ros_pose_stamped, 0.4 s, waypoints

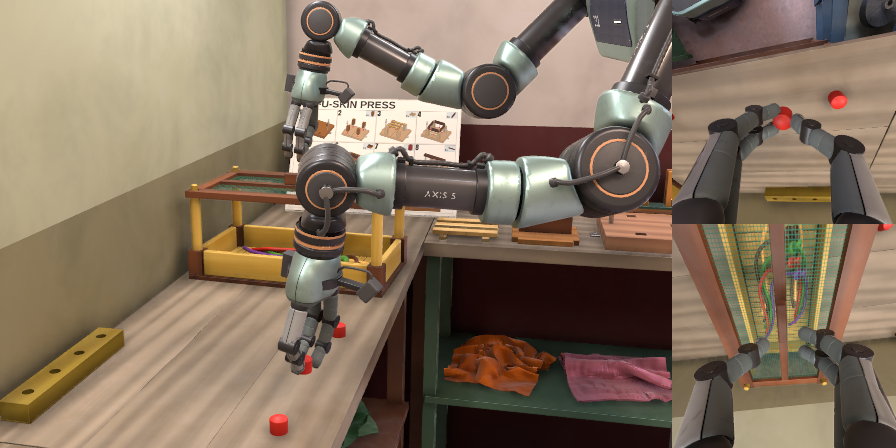R 623 -173 1033, 18 0 -98, 19 98 4, 32, tips 0 -25 146, 12 24 147, -12 24 147. L 546 363 864, 14 -11 -98, 35 93 -6, 10, tips 0 15 144, 12 -12 146, -12 -12 146. Base. Camera 420 1272 1278, 9 -96 -26, -100 -9 0
right_pose: {position: {x: 0.6225, y: -0.1730, z: 1.0330}, orientation: {x: 0.094, y: 0.991, z: 0.010, w: 0.090}}
right_gripper: {position: 0.0316}
right_thumb: {thumb_x: 0.0000, thumb_y: -0.0248, thumb_z: 0.1458}
right_index: {index_x: 0.0115, index_y: 0.0237, index_z: 0.1467}
right_middle: {middle_x: -0.0115, middle_y: 0.0241, middle_z: 0.1470}
left_pose: {position: {x: 0.5459, y: 0.3631, z: 0.8644}, orientation: {x: 0.176, y: 0.980, z: -0.042, w: 0.079}}
left_gripper: {position: 0.0096}
left_thumb: {thumb_x: 0.0000, thumb_y: 0.0146, thumb_z: 0.1442}
left_index: {index_x: 0.0115, index_y: -0.0120, index_z: 0.1462}
left_middle: {middle_x: -0.0115, middle_y: -0.0123, middle_z: 0.1459}
base: {forward: 0.0000, left: 0.0000, turn_left: 0.000}

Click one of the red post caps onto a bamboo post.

right_pose: {position: {x: 0.6228, y: -0.1737, z: 1.0328}, orientation: {x: 0.094, y: 0.991, z: 0.011, w: 0.090}}
right_gripper: {position: 0.0318}
right_thumb: {thumb_x: 0.0000, thumb_y: -0.0247, thumb_z: 0.1458}
right_index: {index_x: 0.0115, index_y: 0.0238, index_z: 0.1467}
right_middle: {middle_x: -0.0115, middle_y: 0.0247, middle_z: 0.1469}
left_pose: {position: {x: 0.5934, y: 0.2279, z: 0.9512}, orientation: {x: 0.126, y: 0.988, z: -0.047, w: 0.073}}
left_gripper: {position: 0.0000}
left_thumb: {thumb_x: 0.0000, thumb_y: -0.0110, thumb_z: 0.1304}
left_index: {index_x: 0.0115, index_y: 0.0106, index_z: 0.1351}
left_middle: {middle_x: -0.0115, middle_y: 0.0087, middle_z: 0.1358}
base: {forward: 0.0001, left: 0.0001, turn_left: 0.000}
